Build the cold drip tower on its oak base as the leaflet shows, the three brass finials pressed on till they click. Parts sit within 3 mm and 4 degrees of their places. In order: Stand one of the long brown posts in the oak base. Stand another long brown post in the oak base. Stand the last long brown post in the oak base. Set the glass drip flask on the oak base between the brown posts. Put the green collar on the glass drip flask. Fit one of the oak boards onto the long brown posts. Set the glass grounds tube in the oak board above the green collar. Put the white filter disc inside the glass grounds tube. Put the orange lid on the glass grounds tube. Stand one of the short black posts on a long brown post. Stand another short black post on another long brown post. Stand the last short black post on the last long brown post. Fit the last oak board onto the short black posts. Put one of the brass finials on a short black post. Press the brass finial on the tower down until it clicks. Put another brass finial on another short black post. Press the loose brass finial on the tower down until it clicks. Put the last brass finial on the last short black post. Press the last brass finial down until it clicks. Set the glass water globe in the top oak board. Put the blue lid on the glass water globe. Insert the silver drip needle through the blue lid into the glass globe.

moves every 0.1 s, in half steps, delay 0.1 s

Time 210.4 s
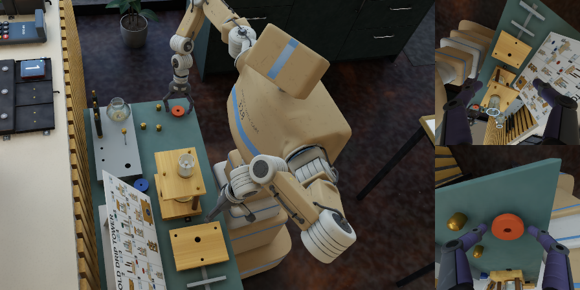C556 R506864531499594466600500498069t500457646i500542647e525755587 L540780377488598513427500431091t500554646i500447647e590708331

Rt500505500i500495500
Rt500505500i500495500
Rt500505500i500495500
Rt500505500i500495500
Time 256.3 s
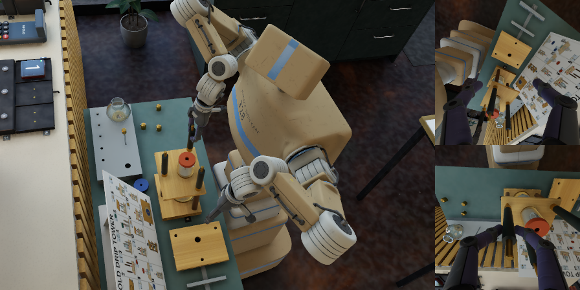C556 R517790450483598496523500403015t500486645i500517646e509699499 L540780376488598513427500431091t500554646i500447647e590708331

R503502505
R503504505
R502504504
R502504504
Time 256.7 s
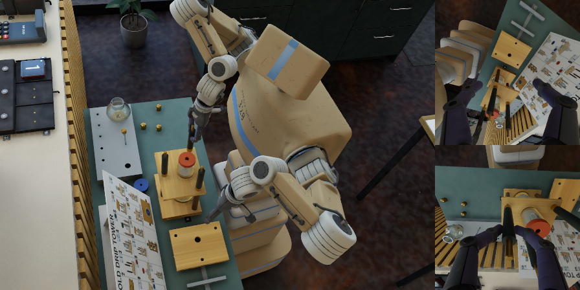C556 R517791450483598496523500403015t500486645i500517646e509700498 L540780376488598513427500431091t500554646i500447647e590708331

R502504504
R502506504
R502510504
R501512502
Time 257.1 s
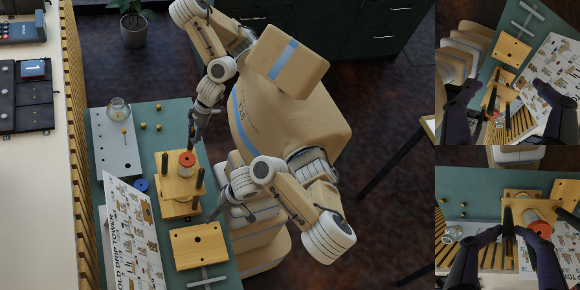C556 R517793450483598496523500403015t500486645i500517646e508701498 L540780376488598513427500431091t500554646i500447647e590708331

R501514502
R502512504
R502506504
hold
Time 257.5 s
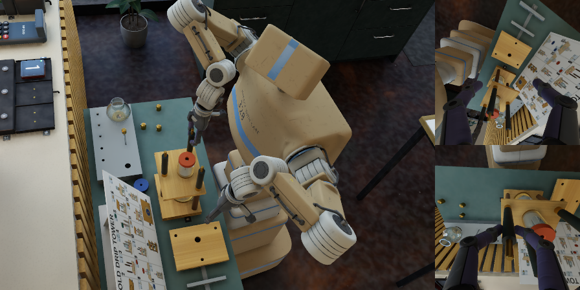C556 R517796451483598496523500403015t500486645i500517646e507702496 L540780376488598513427500431091t500554646i500447647e590708331

hold
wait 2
Rt500511495i500482493 L497502504500498500500
Rt500500501i500499500 L491512504
Rt500498500i500502500 L481536507500490500500
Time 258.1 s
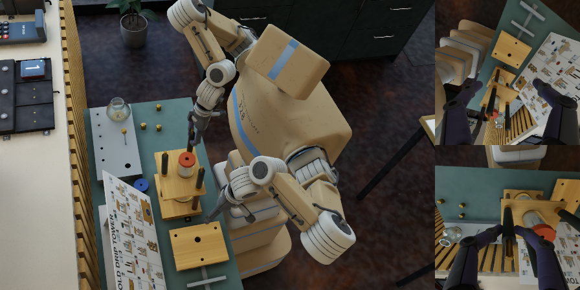C556 R517796450483598496523500403017t500485646i500518646e507702496 L539782377488598513428500431091t500554646i500447647e589709331

Rt500496500i500504500 L473558509500480500500
R501486502t500489499i500510500 L472568507500472500500
R501466502t500487500i500511500 L473572505500466500500
R502438504t500491500i500506500 L479572502499464503500
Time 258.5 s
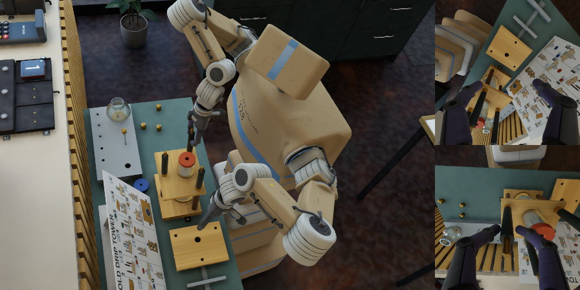C556 R517793450483598496523500403035t500474646i500526646e508701498 L533796378487599510443501418091t500554646i500447647e578714332

R502420504500498500500t500497500e530458534 L483574497499462503500e459534503
R501424506501490502500 L487574493499462503500e463536503
R497438508501480502500 L491576487498462501500e464542500
R490456512499472503500 L495574485500462500500
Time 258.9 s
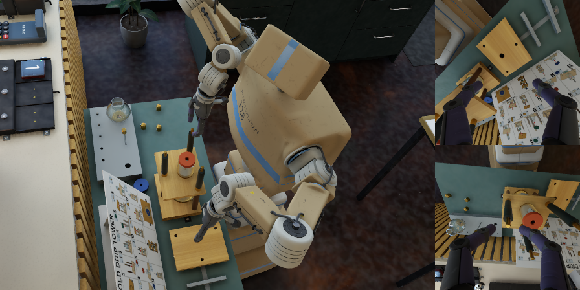C556 R517777451482598495531500405041t500471646i500528646e514693506 L530813376484599506467500405091t500554646i500447647e569722332

R484466517499464503500 L499576485501462502500
R479478522497462504500 L503576487499462503500
R477486525497462504500 L508576489498462501500
R475492530498462505500 L512576492498462501500
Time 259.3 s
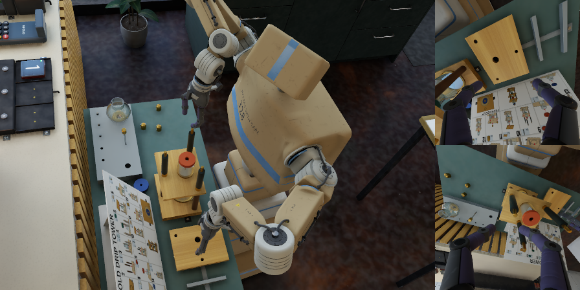C556 R512772455483598488556500417041t500471646i500528646e512692516 L530831372484599501496500400091t500554646i500447647e564734332

R475496530497462504500 L513578494499464503500e481554503
R477498530497462504500 L513576495499468503500
R476498532497462504500 L516574496500472500500
R478498531497462504500 L513554498500484500500
